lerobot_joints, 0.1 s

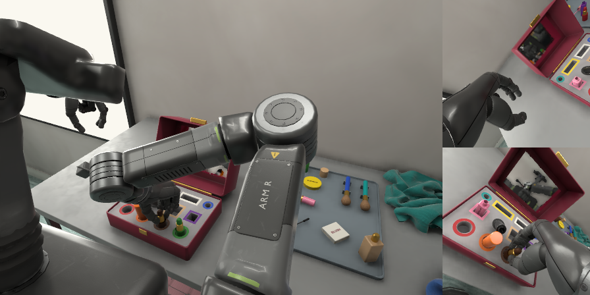R joints 126 4 -98 123 76 -96 125, 379 41 75, 0 -4 -100, 99 -12 1, 9, tips 15 33 124, 23 57 125, 6 57 125, -10 43 56, -22 42 51. L joints 108 69 -59 110 94 -88 16, 483 298 223, 0 0 -100, -89 45 0, 32, tips 15 -23 125, 24 -70 125, 6 -71 125, -10 -40 66, -21 -39 59. Torso joints 144. Base. Camera -7 -254 559, 80 29 -53, 34 -94 0
{"right_j1.pos": 125.7, "right_j2.pos": 4.0, "right_j3.pos": -97.7, "right_j4.pos": 123.4, "right_j5.pos": 76.1, "right_j6.pos": -95.9, "right_j7.pos": 124.6, "right_grip.pos": 9, "right_thumb_x.pos": 14.8, "right_thumb_y.pos": 33.1, "right_thumb_z.pos": 123.8, "right_index_x.pos": 23.3, "right_index_y.pos": 56.5, "right_index_z.pos": 125.1, "right_middle_x.pos": 5.7, "right_middle_y.pos": 57.3, "right_middle_z.pos": 124.9, "right_ring_x.pos": -10.1, "right_ring_y.pos": 43.3, "right_ring_z.pos": 55.9, "right_little_x.pos": -21.8, "right_little_y.pos": 41.8, "right_little_z.pos": 51.0, "left_j1.pos": 107.9, "left_j2.pos": 68.8, "left_j3.pos": -58.6, "left_j4.pos": 109.7, "left_j5.pos": 94.1, "left_j6.pos": -87.7, "left_j7.pos": 16.0, "left_grip.pos": 33, "left_thumb_x.pos": 15.1, "left_thumb_y.pos": -23.3, "left_thumb_z.pos": 124.6, "left_index_x.pos": 23.8, "left_index_y.pos": -70.2, "left_index_z.pos": 125.5, "left_middle_x.pos": 6.2, "left_middle_y.pos": -70.7, "left_middle_z.pos": 125.3, "left_ring_x.pos": -10.0, "left_ring_y.pos": -40.0, "left_ring_z.pos": 65.9, "left_little_x.pos": -21.0, "left_little_y.pos": -39.4, "left_little_z.pos": 59.5, "t1.pos": 144.1, "forward.pos": 0.0, "left.pos": 0.0, "turn_left.pos": 0.0}

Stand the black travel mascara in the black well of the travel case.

{"right_j1.pos": 125.6, "right_j2.pos": 3.8, "right_j3.pos": -97.8, "right_j4.pos": 123.3, "right_j5.pos": 76.0, "right_j6.pos": -95.9, "right_j7.pos": 124.7, "right_grip.pos": 9, "right_thumb_x.pos": 15.3, "right_thumb_y.pos": 32.5, "right_thumb_z.pos": 123.8, "right_index_x.pos": 23.4, "right_index_y.pos": 56.5, "right_index_z.pos": 125.1, "right_middle_x.pos": 6.2, "right_middle_y.pos": 57.8, "right_middle_z.pos": 124.9, "right_ring_x.pos": -10.3, "right_ring_y.pos": 42.7, "right_ring_z.pos": 56.1, "right_little_x.pos": -21.4, "right_little_y.pos": 41.7, "right_little_z.pos": 51.0, "left_j1.pos": 107.9, "left_j2.pos": 68.8, "left_j3.pos": -58.6, "left_j4.pos": 109.7, "left_j5.pos": 94.1, "left_j6.pos": -87.7, "left_j7.pos": 16.0, "left_grip.pos": 34, "left_thumb_x.pos": 15.1, "left_thumb_y.pos": -22.6, "left_thumb_z.pos": 124.3, "left_index_x.pos": 23.8, "left_index_y.pos": -70.1, "left_index_z.pos": 125.5, "left_middle_x.pos": 6.2, "left_middle_y.pos": -70.6, "left_middle_z.pos": 125.3, "left_ring_x.pos": -10.0, "left_ring_y.pos": -39.9, "left_ring_z.pos": 65.8, "left_little_x.pos": -20.7, "left_little_y.pos": -39.5, "left_little_z.pos": 59.5, "t1.pos": 144.1, "forward.pos": 0.0, "left.pos": 0.0, "turn_left.pos": 0.0}
